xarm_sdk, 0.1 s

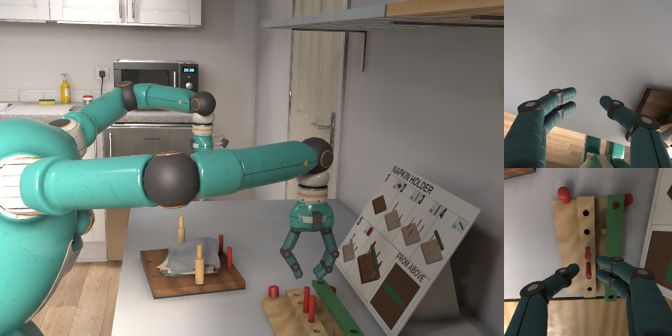R 622 -314 113, 0 0 -100, 100 -1 0, 24, tips 0 -21 145, 12 20 146, -12 19 146. L 471 290 144, -1 0 -100, 26 -97 0, 34, tips 0 26 146, 12 -25 147, -12 -25 146. Base. Camera 295 -1336 559, 19 96 -22, 98 -19 3
right.set_servo_cartesian([621.7, -314.1, 112.8, 179.7, 0.0, 89.3])
right.set_gripper_position(162)
right.move_thumb(0.0, -21.2, 145.5)
right.move_index(11.5, 20.5, 146.1)
right.move_middle(-11.5, 19.3, 146.3)
left.set_servo_cartesian([471.1, 289.7, 144.3, -179.7, 0.5, 15.1])
left.set_gripper_position(228)
left.move_thumb(0.0, 26.0, 145.5)
left.move_index(11.5, -24.9, 146.7)
left.move_middle(-11.5, -25.0, 146.3)
base.move(0.0, 0.0, 0.0)

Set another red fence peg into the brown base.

right.set_servo_cartesian([621.2, -315.7, 107.8, 177.7, -0.7, 89.3])
right.set_gripper_position(165)
right.move_index(11.5, 20.6, 146.2)
right.move_middle(-11.5, 19.7, 146.4)
left.set_servo_cartesian([471.3, 289.8, 144.1, -179.7, 0.5, 15.1])
left.set_gripper_position(230)
left.move_thumb(0.0, 26.3, 145.3)
left.move_index(11.5, -24.7, 146.8)
left.move_middle(-11.5, -25.2, 146.2)
